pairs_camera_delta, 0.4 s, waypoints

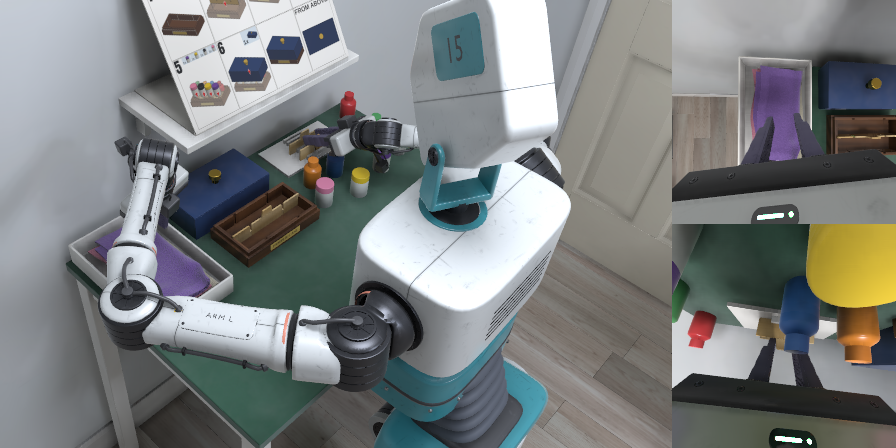R -54 -214 1824, -65 -7 76, -69 47 -55, 30. L -355 11 1447, -23 46 86, 57 -65 50, 37. Base. Camera 1194, 8 -71 -70

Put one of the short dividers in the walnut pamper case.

R: position x=+13 y=-40 z=-58 rotation rx=+0.1 ry=-1.0 rz=-1.0 grip=-30 | base forward=+0 left=+0 turn_left=+0.0
